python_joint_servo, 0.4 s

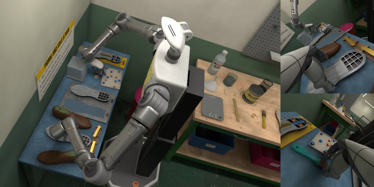R joints 54 51 -90 89 96 -83 -137, 467 -349 19, 0 -4 -100, -100 -6 0, 37, tips 14 24 134, 25 77 135, 7 78 135, -11 43 71. L joints 27 57 -55 109 83 -52 -53, 475 227 53, 0 0 -100, 4 100 0, 84, tips 10 -1 134, 25 -101 136, 6 -101 136, -11 -102 131. Torso joints 890. Base. Camera 231 931 1439, -6 -64 -76, -95 -18 24
right.servo_j([0.938, 0.899, -1.567, 1.561, 1.683, -1.443, -2.384])
right.gripper.move(0.037)
right.move_thumb(0.014, 0.024, 0.134)
right.move_index(0.025, 0.077, 0.135)
right.move_middle(0.007, 0.078, 0.135)
right.move_ring(-0.011, 0.043, 0.071)
left.servo_j([0.468, 0.988, -0.960, 1.901, 1.454, -0.899, -0.917])
left.gripper.move(0.084)
left.move_thumb(0.010, -0.001, 0.134)
left.move_index(0.025, -0.101, 0.136)
left.move_middle(0.006, -0.101, 0.136)
left.move_ring(-0.011, -0.102, 0.131)
torso.move(0.890)
base.move(0.000, 0.000, 0.000)

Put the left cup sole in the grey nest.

right.servo_j([0.939, 0.895, -1.566, 1.557, 1.685, -1.445, -2.384])
right.move_middle(0.007, 0.077, 0.135)
left.move_index(0.025, -0.102, 0.136)
left.move_middle(0.007, -0.100, 0.136)
